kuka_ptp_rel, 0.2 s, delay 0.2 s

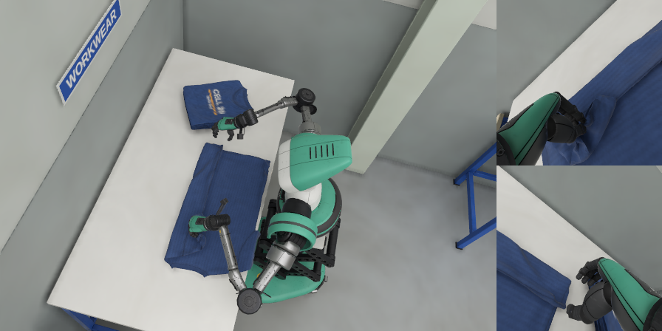R joints 78 80 -57 133 63 -76 54, 474 -250 964, 5 0 -100, 100 0 5, 50, tips 15 14 125, 21 79 125, 4 79 125, -12 80 122, -27 81 109. L joints 46 67 -38 136 49 -82 53, 446 204 875, -5 1 -100, -100 7 5, 0, tips 14 -41 125, 22 -53 126, 4 -52 125, -13 -47 122, -27 -49 109. Torso joints 193. Base. Camera 260 905 2623, 3 -53 -85, -96 -24 12

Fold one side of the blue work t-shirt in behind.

R: GRIP(50.3)
L: PTP_REL {A1 -0.02, A2 0.07, A3 0.06, A4 0.19, A5 0.05, A6 -0.08, A7 0.11}
L: GRIP(0.3)
